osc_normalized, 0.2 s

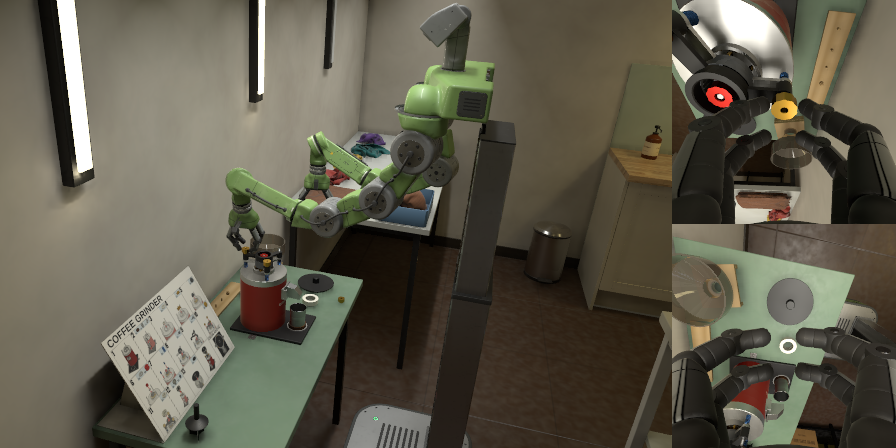R 472 -266 1020, 0 0 -100, -98 -21 0, 20, tips 19 -18 131, 18 18 130, -18 18 130, -18 -18 130. L 609 47 995, 1 -27 -96, 100 5 0, 26, tips 18 21 146, 18 -21 147, -18 -20 146, -18 20 146. Base. Camera -53 1595 1811, 21 -89 -40, -96 -26 7

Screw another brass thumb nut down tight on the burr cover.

[0.000, 0.000, 0.000, 0.000, 0.000, 0.000, 0.68, 0.000, 0.000, 0.000, 0.000, 0.000, 0.000, 0.000, 0.000, 0.000, 0.000, 0.000, 0.000, 0.043, 0.017, -0.002, 0.002, 0.002, 0.687, 0.59, 0.000, 0.000, 0.000, 0.000, 0.000, 0.000, 0.000, 0.000, 0.000, 0.000, 0.000, 0.000, 0.000, 0.000, 0.000]
